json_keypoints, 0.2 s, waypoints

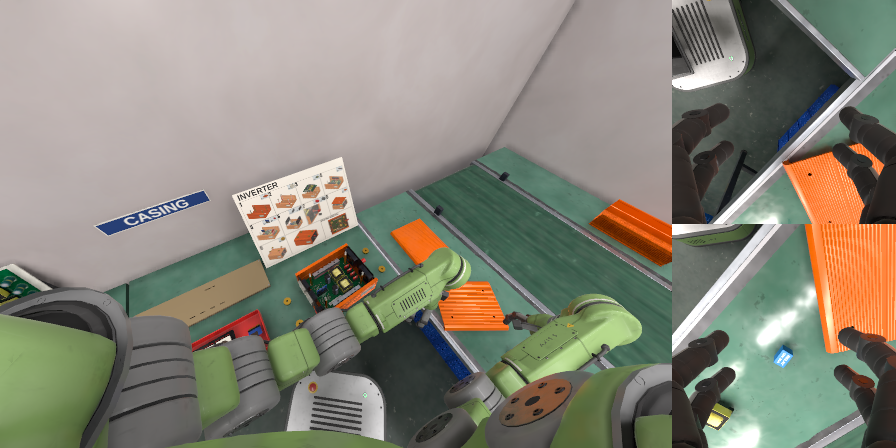R 301 -500 882, 1 2 -100, 99 -10 1, 91, tips 19 -54 147, 18 54 147, -18 54 147, -18 -54 147. L 376 -218 881, 0 0 -100, 96 -27 0, 92, tips 18 54 147, 18 -54 147, -18 -54 147, -18 54 147. Base. Head 7 52. Camera 107 6 1603, 61 8 -79, 12 -99 0
{"right": {"points": [299.4, -502.6, 1001.7, 245.5, -494.6, 881.2, 356.4, -505.8, 882.4], "thumb": [18.6, -53.8, 146.8], "index": [18.4, 53.7, 146.8], "middle": [-18.4, 53.9, 146.8], "ring": [-18.4, -53.8, 146.7]}, "left": {"points": [376.4, -218.8, 1001.2, 430.0, -233.5, 881.0, 322.0, -203.3, 881.4], "thumb": [18.4, 54.1, 146.7], "index": [18.4, -54.1, 146.9], "middle": [-18.4, -54.0, 146.7], "ring": [-18.4, 53.7, 146.9]}, "base": [0.0, 0.0, 0.000], "head": [0.119, 0.902]}

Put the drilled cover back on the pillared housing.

{"right": {"points": [290.1, -521.6, 985.1, 236.4, -505.5, 865.3, 343.3, -537.0, 865.0], "thumb": [18.6, -53.9, 146.8], "index": [18.4, 54.1, 146.8], "middle": [-18.4, 54.2, 146.8], "ring": [-18.4, -53.9, 146.5]}, "left": {"points": [374.5, -232.7, 985.7, 428.4, -248.2, 865.7, 320.4, -218.1, 865.7], "thumb": [18.4, 54.3, 146.7], "index": [18.4, -54.4, 146.9], "middle": [-18.4, -54.3, 146.7], "ring": [-18.4, 54.4, 146.9]}, "base": [-0.4, 0.0, 0.000], "head": [0.108, 0.900]}
